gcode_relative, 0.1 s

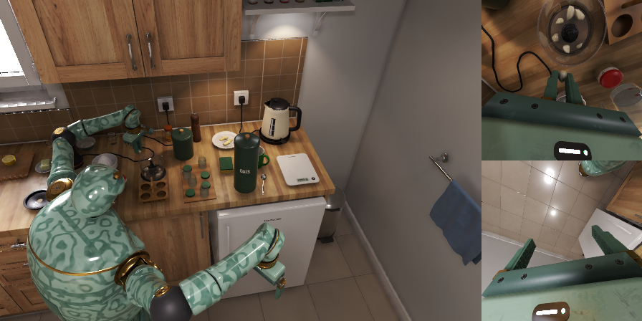R 320 -497 256, 0 0 -100, 0 100 0, 110. L 489 422 130, 2 4 -100, -95 -30 -3, 16. Base. Camera -127 -793 1215, 56 50 -67, 68 -73 2

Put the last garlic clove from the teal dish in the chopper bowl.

T2 G91 G1 X5.8 Y-22.2 Z-3.8 A-0.5 B0.2 C-2.3 S13.2
